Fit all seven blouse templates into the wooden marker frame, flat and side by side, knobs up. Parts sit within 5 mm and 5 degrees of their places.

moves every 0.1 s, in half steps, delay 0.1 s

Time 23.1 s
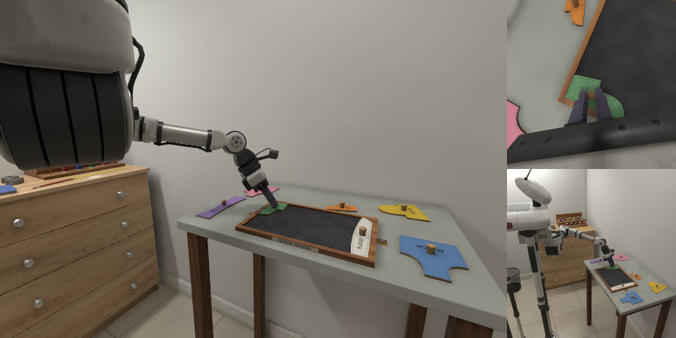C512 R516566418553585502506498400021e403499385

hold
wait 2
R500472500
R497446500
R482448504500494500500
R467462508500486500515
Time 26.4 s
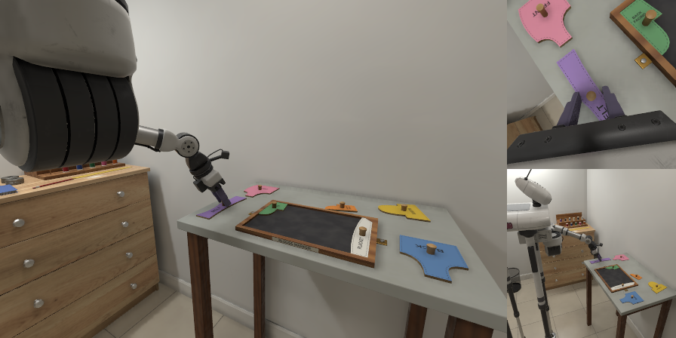C512 R476568429541587528558499418040e380491363

R499500502500500500460
hold
R500500500
hold
hold
hold
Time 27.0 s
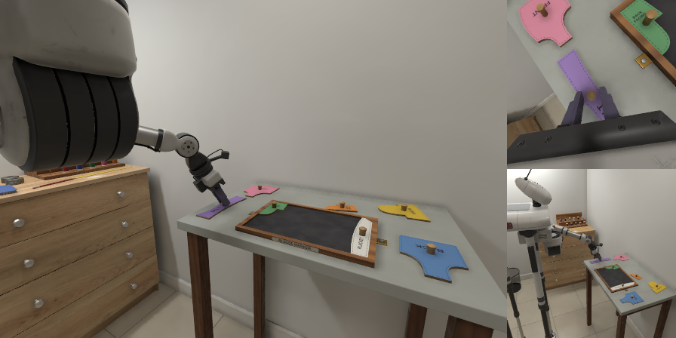C512 R476568429541587528558498418023e380491363

hold
hold
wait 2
R500474500
R503450500
R517448490
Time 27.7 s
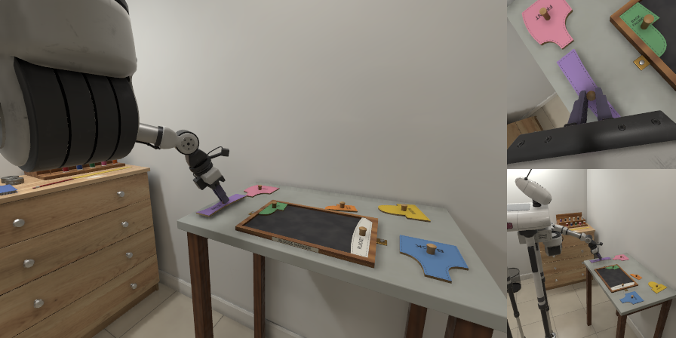C512 R476564429541587528558499418016e380490363

R537458480
R557468469
R572476458
R582484451
R589490448
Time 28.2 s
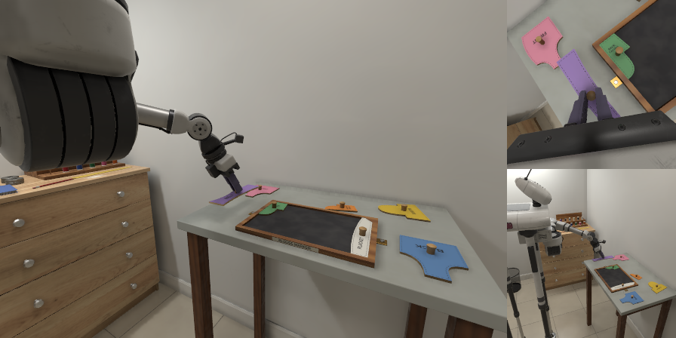C512 R489554421541587528558499418016e384482367

R592496448
R590498447
R590500447498502499500
R590500447
R590500447
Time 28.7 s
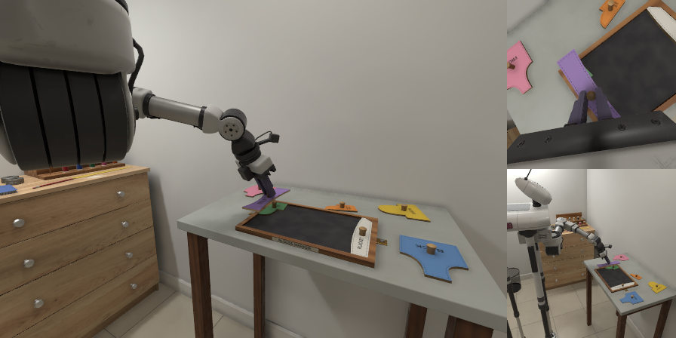C512 R514554407541587527557499418016e400481381

R590500447
R589500445e596500544
R589500445
R590502447
R589504448
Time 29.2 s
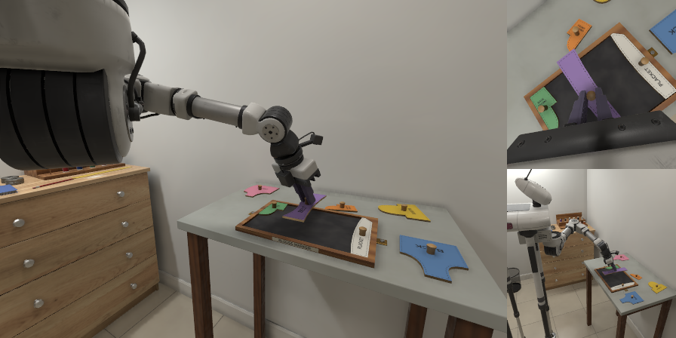C512 R538554392541587527557499418016e425483395

R577508454
R562512461
R545516471
R530520482
R516526492
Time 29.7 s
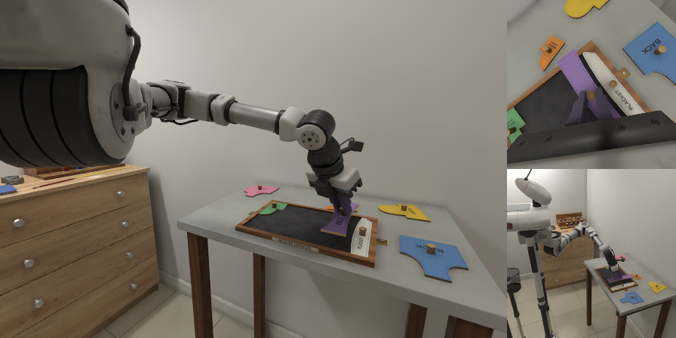C512 R555557382541587528557499418016e449487400

R504528498
R500522500
R500514500
R498508499
hold
